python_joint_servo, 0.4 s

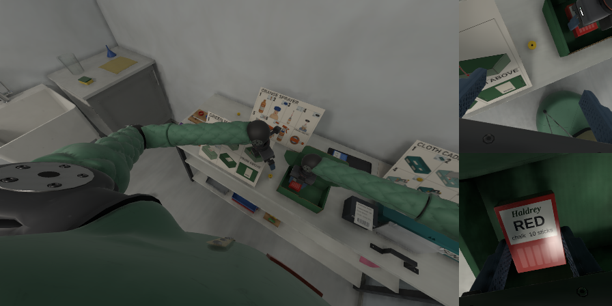R joints 56 42 -94 105 57 -72 79, 630 -152 68, 0 0 -100, -17 -99 0, 57. L joints 42 40 -66 128 45 -85 31, 584 45 271, 25 -24 -94, -71 -71 0, 110. Torso joints 944. Base. Camera 132 29 893, 53 23 -81, 40 -92 0
right.servo_j([0.981, 0.736, -1.638, 1.830, 1.000, -1.252, 1.373])
right.gripper.move(0.057)
left.servo_j([0.741, 0.703, -1.157, 2.233, 0.787, -1.482, 0.534])
left.gripper.move(0.110)
torso.move(0.944)
base.move(0.000, 0.000, 0.000)

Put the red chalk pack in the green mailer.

right.servo_j([0.937, 0.705, -1.645, 1.755, 0.965, -1.212, 1.355])
right.gripper.move(0.069)
left.servo_j([0.741, 0.703, -1.157, 2.232, 0.788, -1.482, 0.533])
